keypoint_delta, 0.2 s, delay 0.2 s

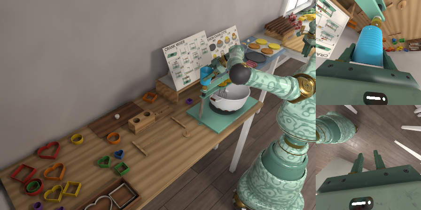R 1004 824 1511, -1 100 -1, 6 1 100, 31. L 269 783 1187, -71 70 7, -10 0 -99, 73. Base. Camera 1943, 0 65 76, 100 0 0

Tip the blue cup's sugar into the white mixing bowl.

R500500500500500500500500500 L593503535504503502500503491 B500500500
